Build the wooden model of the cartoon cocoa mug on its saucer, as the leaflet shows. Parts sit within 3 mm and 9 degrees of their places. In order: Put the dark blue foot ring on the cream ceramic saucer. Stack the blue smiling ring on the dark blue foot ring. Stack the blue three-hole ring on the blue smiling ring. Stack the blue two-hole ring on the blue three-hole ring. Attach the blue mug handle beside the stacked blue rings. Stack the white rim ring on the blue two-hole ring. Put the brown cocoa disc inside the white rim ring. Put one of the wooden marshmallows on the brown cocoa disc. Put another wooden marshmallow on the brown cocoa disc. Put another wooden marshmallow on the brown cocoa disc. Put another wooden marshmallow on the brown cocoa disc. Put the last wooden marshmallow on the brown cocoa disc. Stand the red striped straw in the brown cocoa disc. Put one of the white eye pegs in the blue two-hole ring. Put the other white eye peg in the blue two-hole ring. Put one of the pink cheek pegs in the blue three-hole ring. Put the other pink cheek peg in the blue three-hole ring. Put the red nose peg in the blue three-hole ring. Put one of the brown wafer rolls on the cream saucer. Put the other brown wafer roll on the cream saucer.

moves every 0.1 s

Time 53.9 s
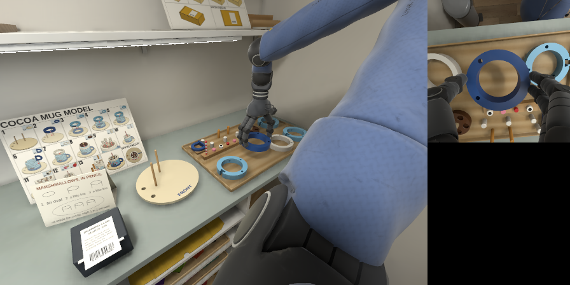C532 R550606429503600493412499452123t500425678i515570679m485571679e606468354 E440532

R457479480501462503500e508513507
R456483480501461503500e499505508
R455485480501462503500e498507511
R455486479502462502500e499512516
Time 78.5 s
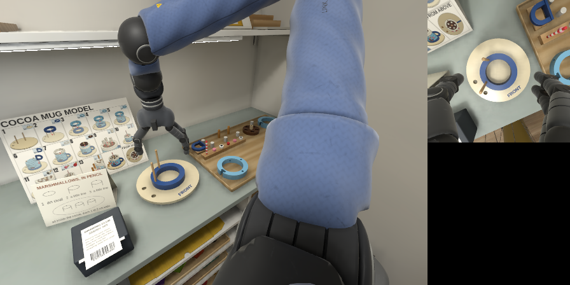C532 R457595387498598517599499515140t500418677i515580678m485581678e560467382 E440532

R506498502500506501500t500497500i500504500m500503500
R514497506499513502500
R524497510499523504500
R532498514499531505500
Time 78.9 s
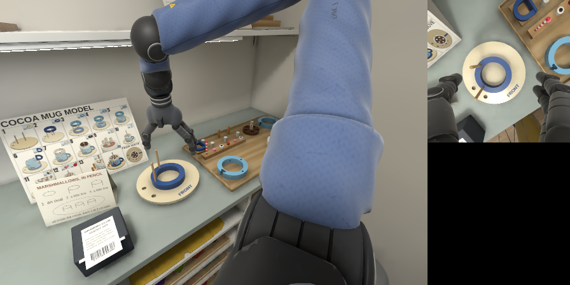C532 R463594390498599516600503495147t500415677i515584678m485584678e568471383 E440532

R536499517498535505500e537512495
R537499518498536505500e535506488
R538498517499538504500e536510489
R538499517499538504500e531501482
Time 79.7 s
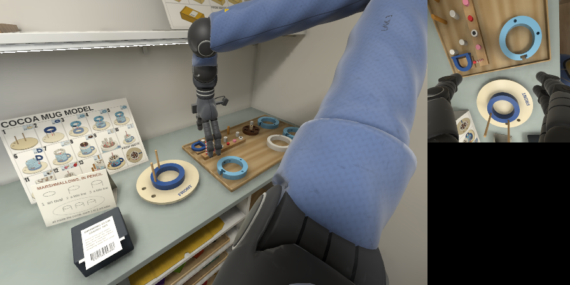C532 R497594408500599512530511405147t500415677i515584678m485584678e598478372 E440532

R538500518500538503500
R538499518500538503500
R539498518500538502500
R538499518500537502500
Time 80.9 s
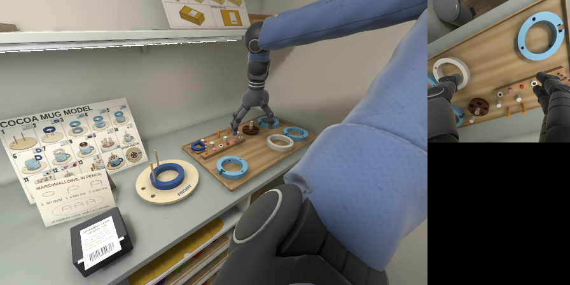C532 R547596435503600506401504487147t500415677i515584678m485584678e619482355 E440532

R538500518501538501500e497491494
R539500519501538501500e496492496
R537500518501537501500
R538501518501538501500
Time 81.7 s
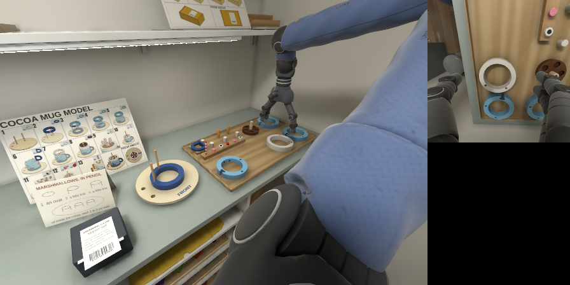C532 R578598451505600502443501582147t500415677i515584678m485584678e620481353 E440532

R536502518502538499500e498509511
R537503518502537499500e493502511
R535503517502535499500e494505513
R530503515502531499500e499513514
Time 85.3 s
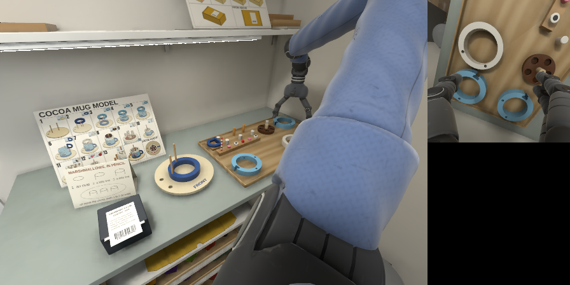C532 R604602478504600497418505558147t500415677i515584678m485584678e599478371 E440532

R503501514499463502500e475501520
R503501514499463502500e476502519
R504500514499463502500e478505519
R504500514500463503500e480507519
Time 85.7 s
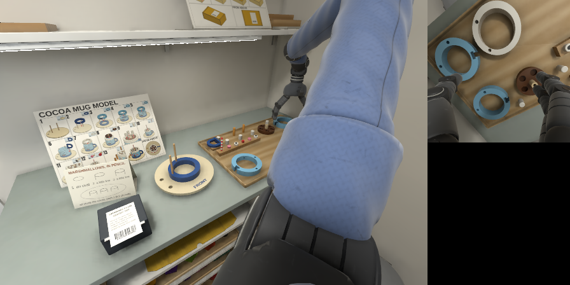C532 R605603486503600496400502497147t500415677i515584678m485584678e588477377 E440532

R504501514500463503500
R505502514500462503500
R504502515500462503500
R504502514500463503500
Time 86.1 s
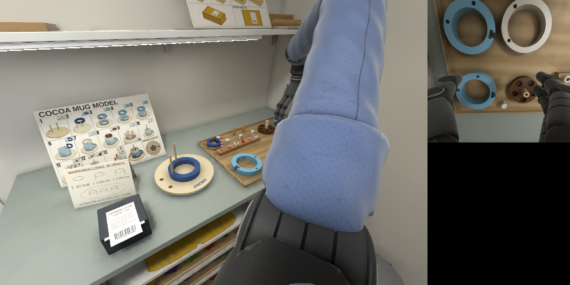C532 R607604493501600495418497443147t500415677i515584678m485584678e580478383 E440532

R504502514500463503500
R504502514501463503500
R504502514501463503500
R504502514501463503500
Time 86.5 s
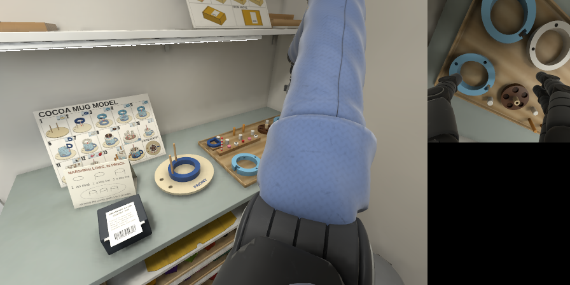C532 R608605499499600494462494408147t500415677i515584678m485584678e574482389 E440532

R504504515501463503500
R504505515501463504500
R504504514501463504500
R504505514502463504500
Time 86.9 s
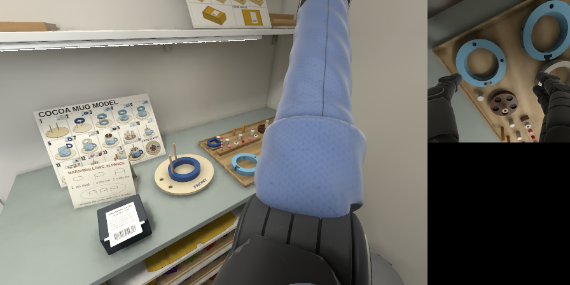C532 R610608506498600492519493402147t500415677i515584678m485584678e571490395 E440532

R504505514502463504500
R504507514502463504500
R504508514502463504500
R504511513502466504500
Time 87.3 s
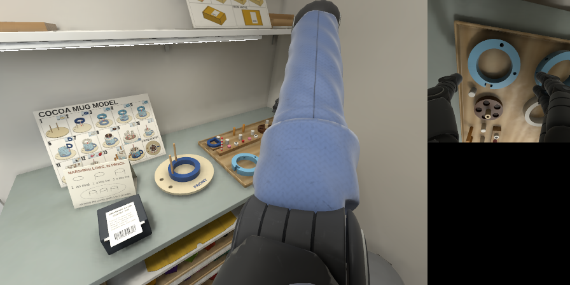C532 R611612513496600492568496427147t500415677i515584678m485584678e571500401 E440532

R503511511502470503500
R502512507502478503500
R501511503501487502500
R500506501501494501500
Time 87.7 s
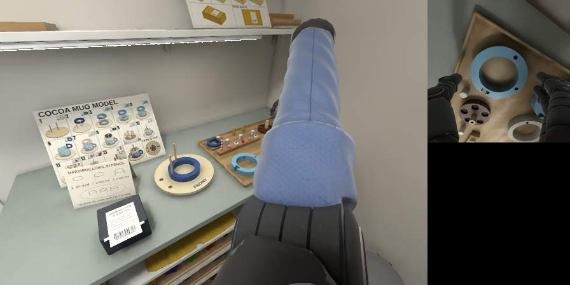C532 R612618516495600491587500450147t500415677i515584678m485584678e573510404 E440532

R500502499
hold
R500498498
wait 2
R499498498
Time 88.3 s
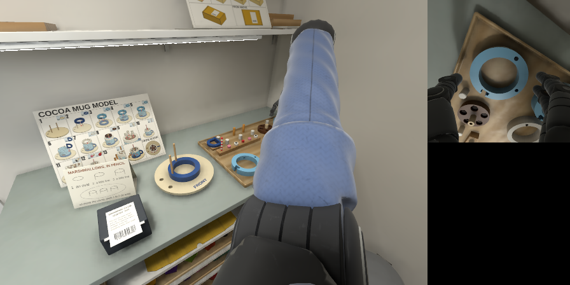C532 R612618516495600492587500450147t500415677i515584678m485584678e574511405 E440532

hold
hold
hold
R500506497500499500500
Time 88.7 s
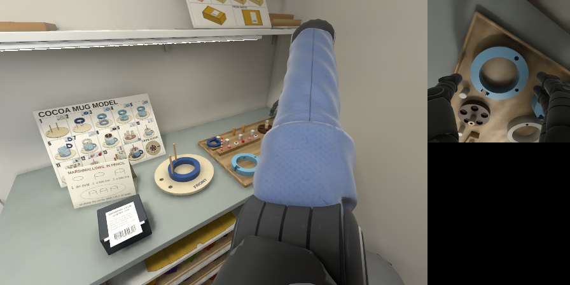C532 R612618516495600492587500450147t500415677i515584678m485584678e573510405 E440532

R500514497
R500515497
R500510498
R500504498
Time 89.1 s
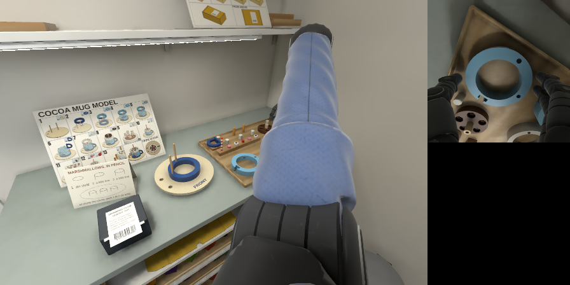C532 R612624516495600492587500451147t500415677i515584678m485584678e573513406 E440532

R500500498
hold
hold
Rt500508500i500492500m500492500
Rt500512500i500488500m500488500
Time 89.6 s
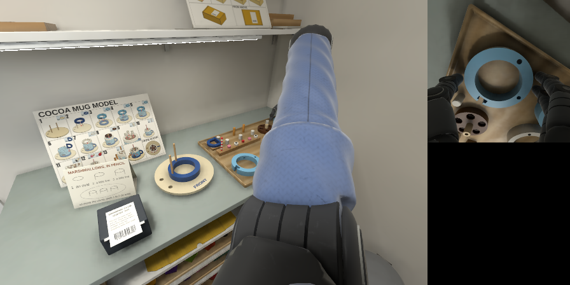C532 R612625516495600492587500451138t500419677i515580679m485579678e573513406 E440532

Ri500489500m500489500
Rt500507500i500489500m500489500
Rt500498501i500498501m500497501
Rt500512503i500490502m500489502
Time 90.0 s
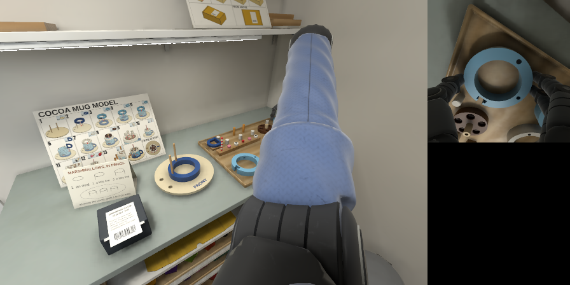C532 R612625516495600492587500451126t500423677i515572678m485572678e573513406 E440532

Rt500526503i500482502m500481502
Rt500531503i500478502m500478502
R499494498t500533501i500475500m500474500
R499484498t500533500i500474500
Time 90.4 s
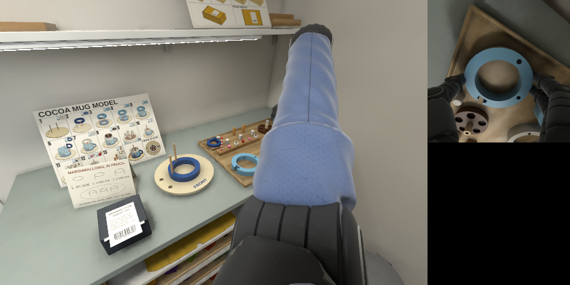C532 R612624516495600492587500451123t500425678i515571679m485571679e573513406 E440532

R500477498
R500475498
R499481498
R499490499
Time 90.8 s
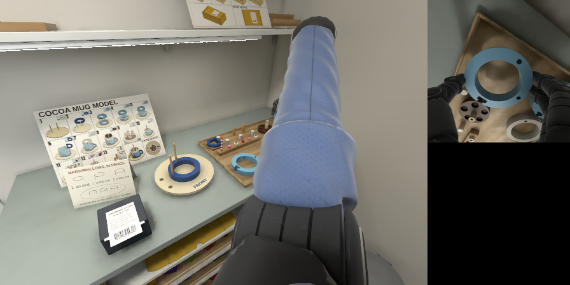C532 R612615516495600492587500451123t500425677i515571678m485571678e573509404 E440532

hold
R500499498
hold
B496502501
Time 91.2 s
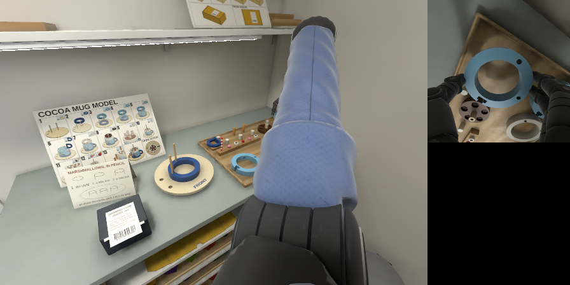C532 R612615516495600492587500451123t500425677i515571678m485571678e573509404 E440532

B486507503
B472513506
B461518508
B453522510
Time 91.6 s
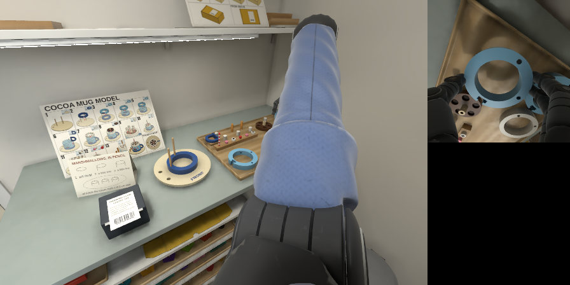C532 R612615515495600492587500451123t500425677i515571678m485571678e573508405 E440532

B452522510
B455521509
B465517506
B478511504
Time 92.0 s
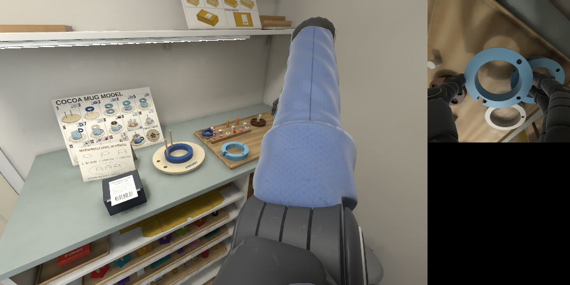C532 R611615517495600492587500451123t500425677i515571678m485571678e572509406 E440532

hold
hold
hold
hold
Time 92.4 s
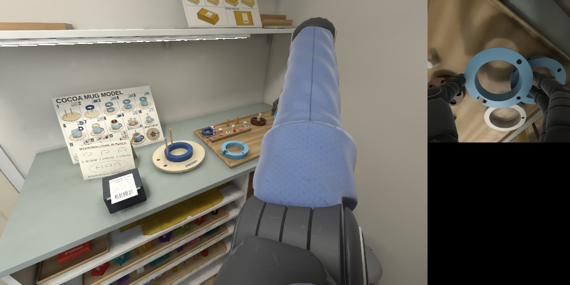C532 R612616516495600492587500451123t500425677i515571678m485571678e574509404 E440532

hold
hold
hold
R500499499
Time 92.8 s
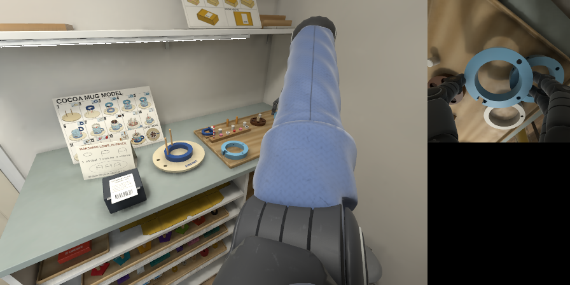C532 R612615516495600492587500451123t500425677i515571678m485571678e573509404 E440532

hold
hold
hold
R500498497
